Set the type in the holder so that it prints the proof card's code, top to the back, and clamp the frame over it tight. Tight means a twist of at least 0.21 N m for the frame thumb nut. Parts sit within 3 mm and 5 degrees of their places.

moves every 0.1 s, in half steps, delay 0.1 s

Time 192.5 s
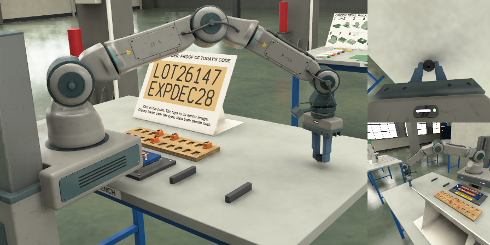C517 R591623564500600500443500582029e512524561

R450416516498418500500
R427434524498418500500
R409458533500418502500
R401482535500418502500
R399494535498418502500
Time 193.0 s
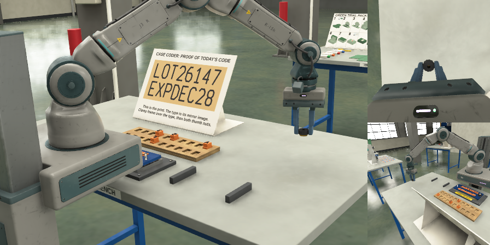C517 R577607569501600500404501527029e502504560

R397500537498418502500
R397500537500418502500
R395500537500418502500
R395498535500418502500e454456498
R397498537500418502500
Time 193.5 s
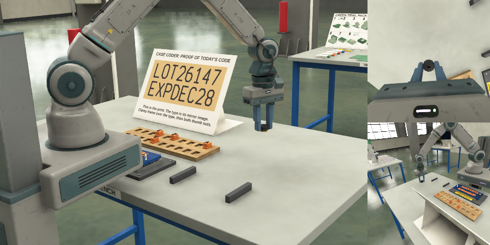C517 R549607579500600500412500452029e489488558

R397500537500418500500
R397500537500418500500
R397500537500418502500
R397500537500418502500
R397500537500418502500
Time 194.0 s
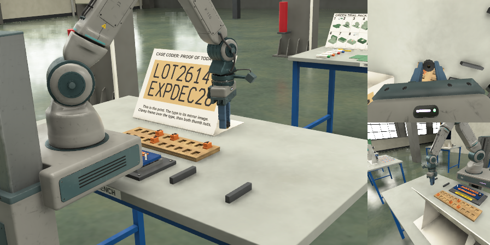C517 R521606589501600500470500405029e478479557

R397500537500418500500
R401500535500418500500
R415502531500418502500
R433502524500422502500
R454504515500434502500
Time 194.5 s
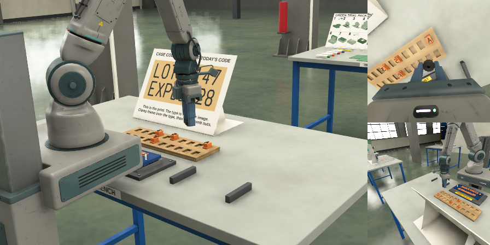C517 R496607598501600500545499411029e470474559

R472506511500448502500
R488504506502470502500
hold
R500500498
hold
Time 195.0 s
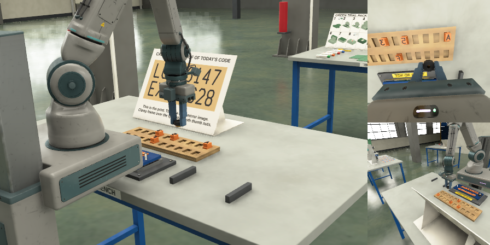C517 R489608601500600500576501435029e471475558

B499500500
B492500500
B478500500
B462500500
R496496496500500498500 B450500500
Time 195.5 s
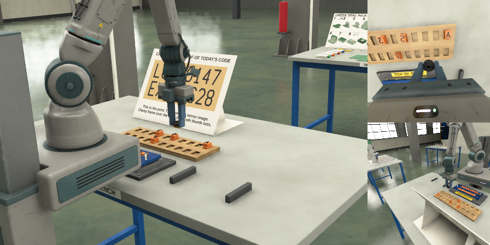C517 R487608598499600500576501435029e469475555

R498498498 B444500499
B444500499
B448500499
B457500499
B471500500
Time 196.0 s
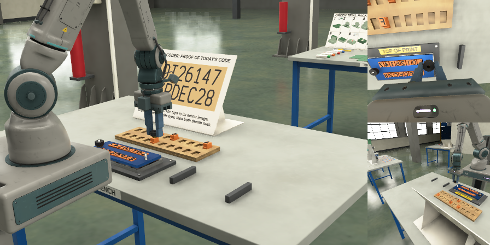C517 R470608575500600500576500435029e452475533

B487500500
hold
hold
hold
hold
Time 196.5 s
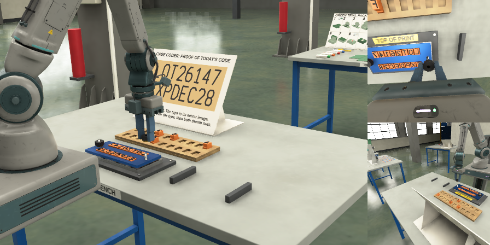C517 R466608569500600500576500435029e447475526

hold
hold
hold
hold
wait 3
R496512502
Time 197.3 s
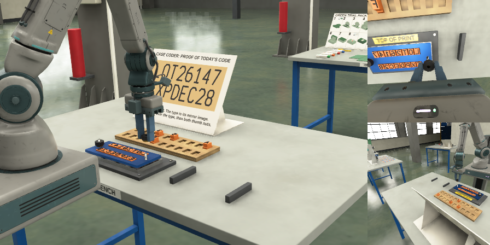C517 R466608569500600500576500435029e447475526

R494526502
R494534502
R498534500
R500528500
R500522500
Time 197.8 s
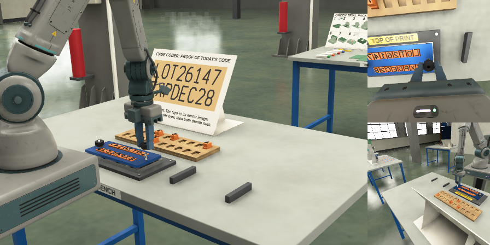C517 R465615569500600500576500435029e451478531

R500520500
R500520500
R500516500
hold
hold
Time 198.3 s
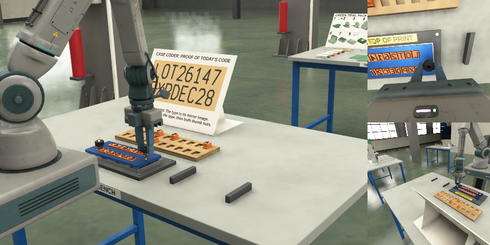C517 R465617569500600500576500435029e452480534

R500502500
R500488500
R500486500
hold
hold
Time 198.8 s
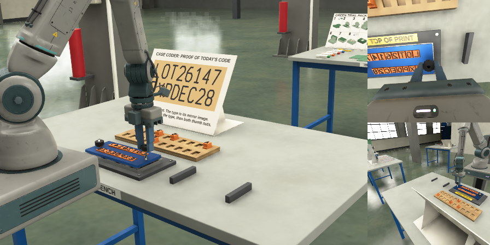C517 R465616569500600500576500435029e452479532

hold
hold
R502500502
R502500504
R502504502
